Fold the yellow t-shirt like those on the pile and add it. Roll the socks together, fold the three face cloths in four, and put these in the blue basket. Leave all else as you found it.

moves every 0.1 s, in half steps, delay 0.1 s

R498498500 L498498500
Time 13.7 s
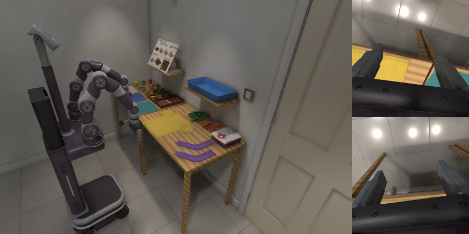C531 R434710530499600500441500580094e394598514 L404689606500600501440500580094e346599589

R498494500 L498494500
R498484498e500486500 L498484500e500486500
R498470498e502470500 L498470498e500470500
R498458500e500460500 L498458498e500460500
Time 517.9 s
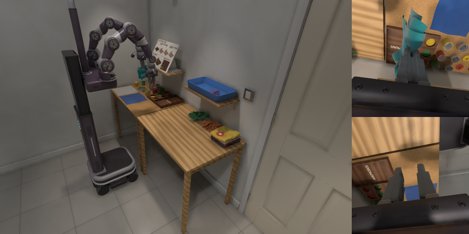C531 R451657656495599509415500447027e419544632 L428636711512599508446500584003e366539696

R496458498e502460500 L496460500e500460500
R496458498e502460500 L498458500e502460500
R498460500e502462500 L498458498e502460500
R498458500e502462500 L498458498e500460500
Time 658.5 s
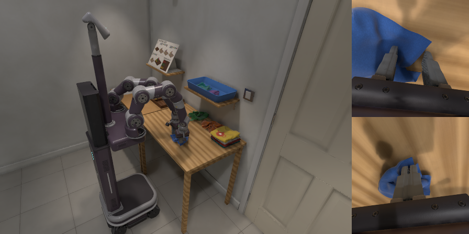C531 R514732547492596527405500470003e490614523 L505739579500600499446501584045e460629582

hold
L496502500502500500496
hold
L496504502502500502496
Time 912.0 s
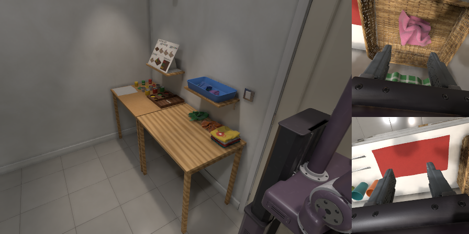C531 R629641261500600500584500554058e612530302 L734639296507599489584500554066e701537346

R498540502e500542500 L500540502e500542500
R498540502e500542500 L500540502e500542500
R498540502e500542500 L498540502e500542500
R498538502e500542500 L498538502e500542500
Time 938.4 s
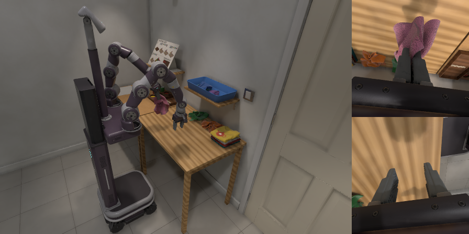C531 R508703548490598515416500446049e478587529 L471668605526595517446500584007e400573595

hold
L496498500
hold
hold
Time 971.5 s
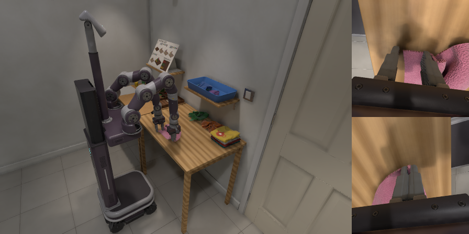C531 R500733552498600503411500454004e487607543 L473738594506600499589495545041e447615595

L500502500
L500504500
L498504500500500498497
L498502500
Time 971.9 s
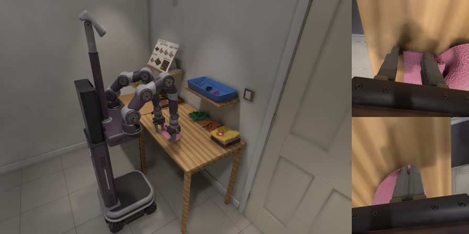C531 R500733552498600503411500454004e487607543 L473739594506600499589495545041e448615595

L498502500500500500494
hold
hold
hold
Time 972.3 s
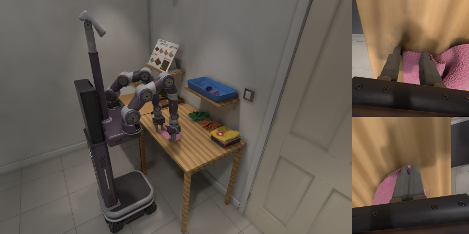C531 R500733552498600503411500454004e487607543 L473739594507600499589494545035e448615595

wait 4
L498504500
hold
L498502500
hold
hold
hold
L498502500500500500496
hold
hold
hold
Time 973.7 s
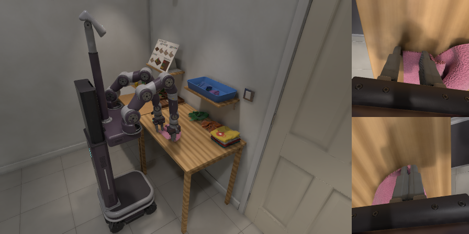C531 R500733552498600503411500454004e487607543 L473739594507600499589494545035e448615594

hold
hold
L498502500500500502497
hold
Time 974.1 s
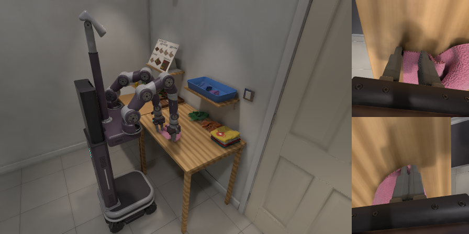C531 R500733552498600503411500454004e487607543 L473739594507600499589494545028e448615594

L496504498500500500497
hold
L496502500500500500496
hold
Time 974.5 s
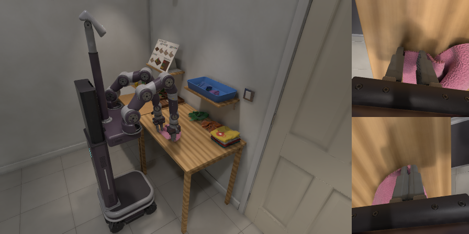C531 R500733552498600503411500454004e487607543 L473739594507600500589494545022e448615594

L496504498498500502497
hold
L496502500500500502496
hold
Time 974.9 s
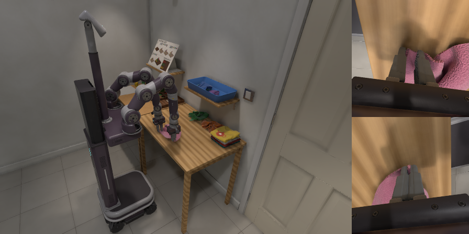C531 R500733552498600503411500454004e487607543 L473739594507600499589494545016e448615595

L496504500500500500496
hold
L496502500500500500497
hold
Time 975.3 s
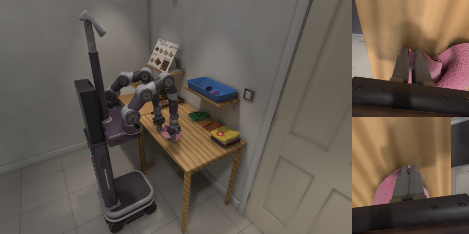C531 R500733552498600503411500454004e487607543 L473739594507600499589494545009e448615595

L496504498500500502495
L496504498500500502495
hold
L496502500
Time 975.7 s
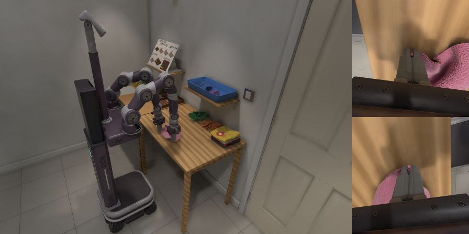C531 R500733552498600503411500454004e487607543 L473739594507600500589494545004e448615594

hold
L496504500498500500490
hold
hold
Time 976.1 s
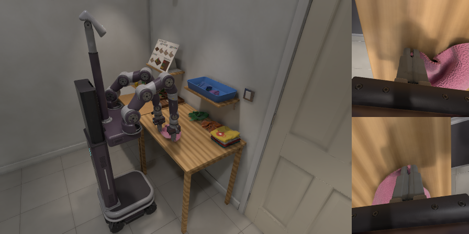C531 R500733552498600503411500454004e487607543 L473739594507600499589494545003e448615595

hold
R498494502500498500500 L498488500500498504500
R498488504500496500500 L500470504499494506500
R503476508500492498500 L507446509499488506500
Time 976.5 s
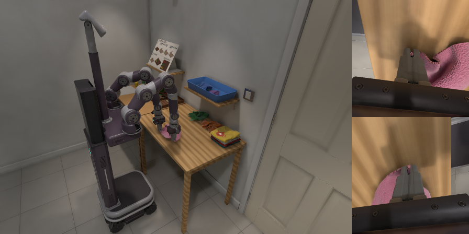C531 R500732552498600503412500452004e487607543 L473737594505600499589496546003e448615595

R506464516500488498500 L512428515497484506500
R513452525502492498500 L520422524500490504500
R520444536504496496500 L527424533502496498500
R527436546503498494500 L532430543503498494500
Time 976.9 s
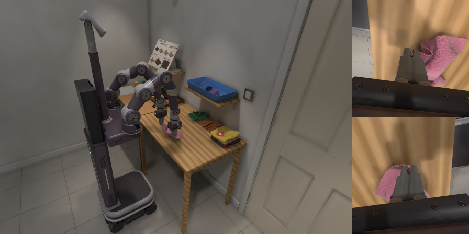C531 R503723556500600504415502447004e483601543 L477722598503600498585498553003e442605597

R533430553503500494500 L535432553505500493500
R536428557505500493500 L536434557506500495500
R538428559505500493500 L538436557505500493500
R538430559505500493500 L538440557503498494500
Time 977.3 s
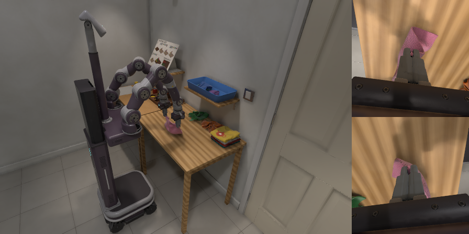C531 R511709568505600506416508447004e475594543 L485707610507600501585493553003e436598602

R538434557505500493500 L540438556503498494500
R538438555505500493500 L540438554505500493500
R539440552505500493500 L539440552505500493500
R540440554505500493500 L539444552505500491500
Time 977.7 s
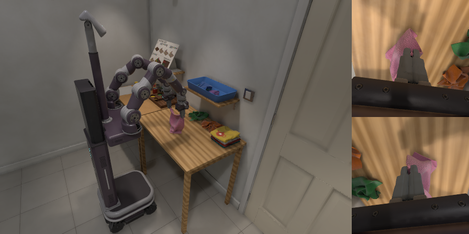C531 R520694580509599509416513447004e472591544 L493694622512599504584488553003e433595607

R540442554505500493500 L542444554505500491500
R542444556505500491500 L544444556505500493500
R542448554505500491500 L542448554505500493500
R532458541 L532460541
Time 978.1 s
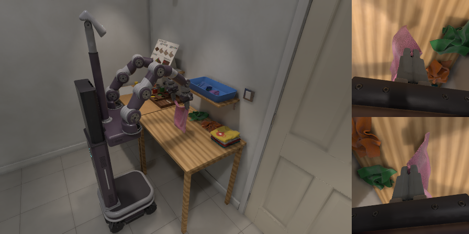C531 R529682592514598512417518448004e472593547 L503682634516598507583483552003e433596611

R519472526504500496500 L521472526502500496500
R507486511 L509486511
hold
L498498500502500498500
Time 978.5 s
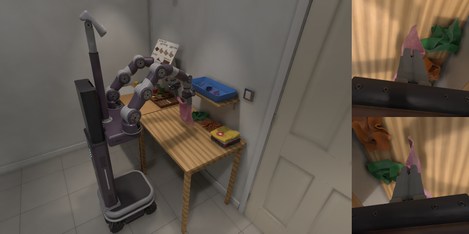C531 R533677597516598513417521448004e473594549 L507677639518598508583480552003e435597613

R500498500
hold
hold
hold
